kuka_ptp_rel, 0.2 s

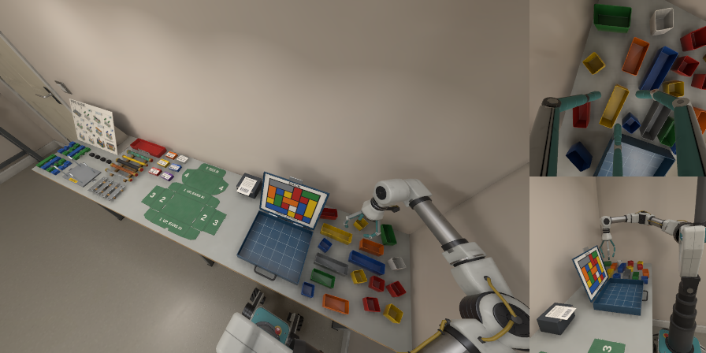R joints 113 39 -108 80 -74 88 41, 601 -174 1008, 0 0 -100, -100 5 0, 77, tips 0 -43 200, 40 23 200, -40 23 200. Torso joints 321. Base. Head 29 53. Camera 95 28 1838, 53 29 -79, 48 -88 -1

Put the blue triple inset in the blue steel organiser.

PTP_REL {A1 -0.50, A2 -0.33, A3 0.13, A4 -0.91, A5 0.25, A6 0.31, A7 -2.01}
GRIP(56.2)
SET_thumb({thumb_x 0.0, thumb_y 8.2, thumb_z 0.0})
SET_index({index_x -7.4, index_y -4.0, index_z 0.0})
SET_middle({middle_x 7.4, middle_y -3.9, middle_z 0.0})
